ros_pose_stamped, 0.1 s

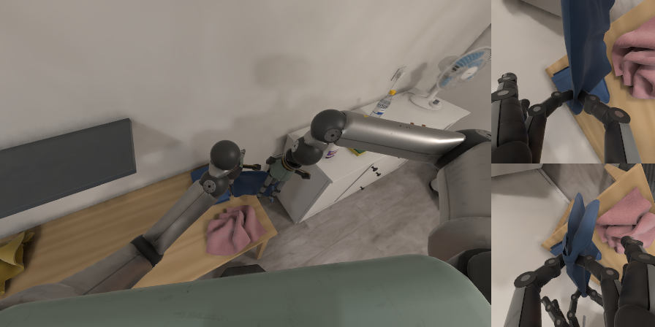R 467 -135 242, 31 26 -92, -92 34 -21, 4, tips 0 -18 144, 23 78 145, 0 5 143, -23 87 141. L 499 -2 246, 42 -6 -90, -87 26 -42, 2, tips 0 15 143, 23 -88 141, 0 -5 145, -23 -78 145. Base. Head -6 52. Camera 130 -9 768, 61 -6 -79, -10 -99 0
right_pose: {position: {x: 0.4669, y: -0.1347, z: 0.2419}, orientation: {x: -0.576, y: 0.791, z: 0.017, w: 0.205}}
right_gripper: {position: 0.0043}
right_thumb: {thumb_x: 0.0000, thumb_y: -0.0175, thumb_z: 0.1438}
right_index: {index_x: 0.0230, index_y: 0.0776, index_z: 0.1450}
right_middle: {middle_x: 0.0000, middle_y: 0.0045, middle_z: 0.1434}
right_ring: {ring_x: -0.0230, ring_y: 0.0869, ring_z: 0.1414}
left_pose: {position: {x: 0.4995, y: -0.0025, z: 0.2459}, orientation: {x: -0.586, y: 0.780, z: -0.156, w: 0.155}}
left_gripper: {position: 0.0016}
left_thumb: {thumb_x: 0.0000, thumb_y: 0.0146, thumb_z: 0.1432}
left_index: {index_x: 0.0230, index_y: -0.0876, index_z: 0.1409}
left_middle: {middle_x: 0.0000, middle_y: -0.0047, middle_z: 0.1447}
left_ring: {ring_x: -0.0230, ring_y: -0.0779, ring_z: 0.1450}
base: {forward: 0.0000, left: 0.0000, turn_left: 0.000}
head: {pan: -0.105, tilt: 0.908}

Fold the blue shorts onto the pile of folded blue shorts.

right_pose: {position: {x: 0.4686, y: -0.1299, z: 0.2420}, orientation: {x: -0.565, y: 0.798, z: 0.018, w: 0.208}}
right_gripper: {position: 0.0000}
right_thumb: {thumb_x: 0.0000, thumb_y: 0.0062, thumb_z: 0.1318}
right_index: {index_x: 0.0230, index_y: 0.0773, index_z: 0.1452}
right_middle: {middle_x: 0.0000, middle_y: -0.0255, middle_z: 0.1234}
right_ring: {ring_x: -0.0230, ring_y: 0.0868, ring_z: 0.1415}
left_pose: {position: {x: 0.5060, y: 0.0008, z: 0.2462}, orientation: {x: -0.572, y: 0.791, z: -0.155, w: 0.155}}
left_gripper: {position: 0.0005}
left_thumb: {thumb_x: 0.0000, thumb_y: -0.0073, thumb_z: 0.1320}
left_index: {index_x: 0.0230, index_y: -0.0882, index_z: 0.1405}
left_middle: {middle_x: 0.0000, middle_y: 0.0269, middle_z: 0.1228}
left_ring: {ring_x: -0.0230, ring_y: -0.0787, ring_z: 0.1446}
base: {forward: -0.0002, left: 0.0002, turn_left: 0.000}
head: {pan: -0.103, tilt: 0.906}
